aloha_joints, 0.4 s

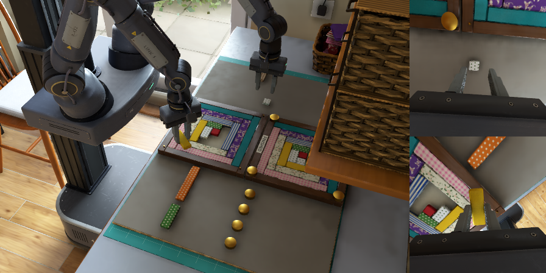R joints -31 35 -23 119 -13 33 62, 384 -140 829, 0 0 -100, -64 -77 0, 24. L joints 0 49 7 82 -31 55 -67, 551 176 828, 0 0 -100, -100 0 0, 40. Torso joints 470. Camera 785 -948 1716, -27 66 -70, 93 37 -1
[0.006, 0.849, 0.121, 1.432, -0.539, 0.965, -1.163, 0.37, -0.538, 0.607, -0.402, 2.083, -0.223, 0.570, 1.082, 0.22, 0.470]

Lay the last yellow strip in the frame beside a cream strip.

[0.029, 0.856, 0.120, 1.402, -0.539, 0.977, -1.195, 0.37, -0.517, 0.672, -0.287, 1.978, -0.277, 0.626, 0.883, 0.00, 0.470]
